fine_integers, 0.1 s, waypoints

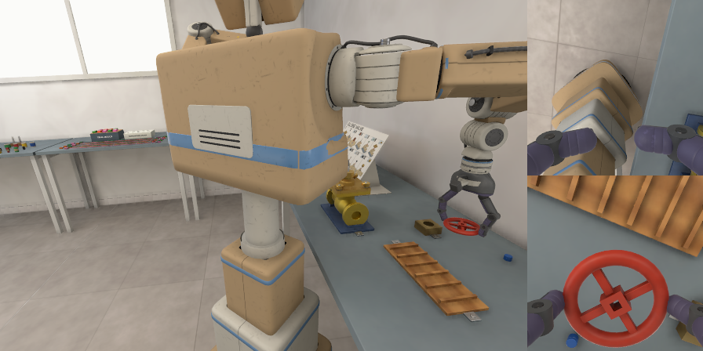R 304 -440 124, 0 -1 -100, 42 91 0, 76, tips 0 -46 146, 0 46 146. L 327 249 317, 0 0 -100, 84 -54 0, 25, tips 0 21 130, 0 -20 131. Base. Camera -495 -431 504, 72 60 -34, 63 -78 -5
30381,-43995,12379,6803,30651,-79,7555,0,-4580,14592,0,4635,14643,32665,24921,31717,-27539,-15067,58,2519,0,2141,13028,0,-2037,13059,0,0,0

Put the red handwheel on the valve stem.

32405,-35307,16503,5866,30856,-67,6111,0,-1644,14020,0,220,13548,32653,24970,31715,-27587,-14984,61,2540,0,2277,13065,0,-1977,13045,-5,-4,-1
